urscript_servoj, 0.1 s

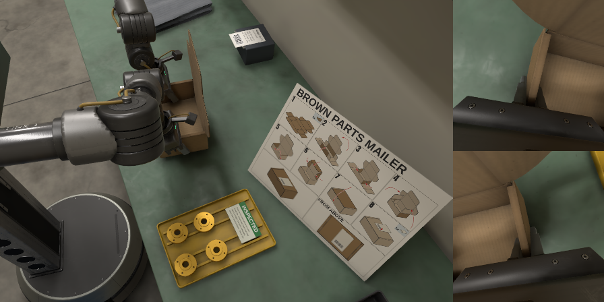R joints 89 6 -118 98 -63 -24 1, 536 -66 41, 35 0 -94, 0 -100 0, 9. L joints 89 18 -118 104 -61 -27 -6, 536 144 41, 34 0 -94, 0 -100 0, 9. Torso joints 815. Base. Camera 520 -661 899, 13 54 -83, 97 -23 0
servoj([1.5602, 0.1043, -2.0510, 1.7059, -1.1000, -0.4274, 0.0187]) # right
rq_move(234) # right
servoj([1.5593, 0.3144, -2.0510, 1.8237, -1.0733, -0.4738, -0.1004]) # left
rq_move(234) # left
set_torso([0.815])
set_base([0.000, 0.000, 0.0000])

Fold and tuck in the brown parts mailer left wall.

servoj([1.5416, 0.0994, -2.0595, 1.6790, -1.0834, -0.4331, -0.0039]) # right
rq_move(255) # right
servoj([1.5392, 0.3143, -2.0568, 1.8005, -1.0539, -0.4842, -0.1249]) # left
rq_move(255) # left
set_base([0.000, 0.000, -0.0001])
